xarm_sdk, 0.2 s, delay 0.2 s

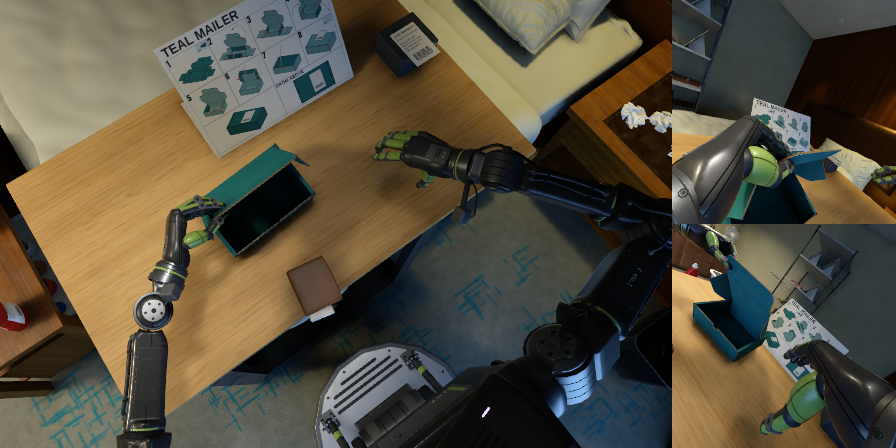R 484 -271 197, 34 17 -93, 83 41 38, 96, tips 15 -9 123, 21 102 125, 4 104 125, -12 104 122, -28 103 103. L 605 77 241, 4 -95 -31, -93 8 -36, 0, tips 16 -38 124, 20 -50 124, 4 -53 124, -13 -54 121, -25 -55 110. Base. Camera 225 81 1125, 25 -18 -95, -58 -81 1
right.set_servo_cartesian([483.8, -271.2, 196.8, 157.8, -0.4, 116.2])
right.set_gripper_position(850)
right.move_thumb(15.3, -9.1, 123.4)
right.move_index(20.7, 102.4, 125.3)
right.move_middle(3.9, 103.8, 125.3)
right.move_ring(-12.0, 104.5, 121.9)
right.move_little(-28.3, 102.7, 103.2)
left.set_servo_cartesian([605.0, 77.3, 241.2, -131.4, -61.7, -139.7])
left.set_gripper_position(0)
left.move_thumb(16.0, -38.1, 123.7)
left.move_index(19.7, -50.0, 124.2)
left.move_middle(4.2, -53.4, 124.4)
left.move_ring(-12.7, -54.5, 121.3)
left.move_little(-25.3, -54.6, 110.4)
base.move(0.0, 0.0, 0.0)

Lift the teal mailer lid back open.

right.set_servo_cartesian([485.1, -271.7, 195.9, 157.8, -0.4, 116.2])
right.set_gripper_position(486)
right.move_thumb(15.4, 16.3, 124.7)
right.move_index(20.6, 82.1, 125.7)
right.move_middle(4.0, 82.5, 125.2)
right.move_ring(-12.2, 84.4, 121.8)
right.move_little(-27.6, 84.8, 109.7)
left.set_servo_cartesian([624.0, 79.2, 240.9, -133.3, -62.7, -138.4])
left.move_thumb(16.4, -65.1, 110.8)
left.move_index(19.6, -35.2, 116.7)
left.move_middle(4.4, -50.3, 123.2)
left.move_ring(-11.4, -48.6, 118.6)
left.move_little(-31.8, -50.6, 109.5)
